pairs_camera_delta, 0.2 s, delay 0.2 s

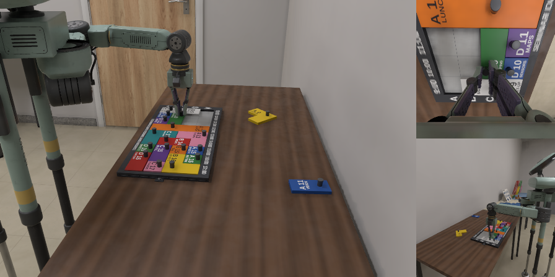R -97 -104 1284, 0 90 44, -99 -5 9, 12. Base. Camera 517, 1 -90 -44

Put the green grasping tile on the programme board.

position x=+0 y=+0 z=+0 rotation rx=+0.0 ry=-0.4 rz=-0.2 grip=+16 | base forward=+0 left=+0 turn_left=+0.0
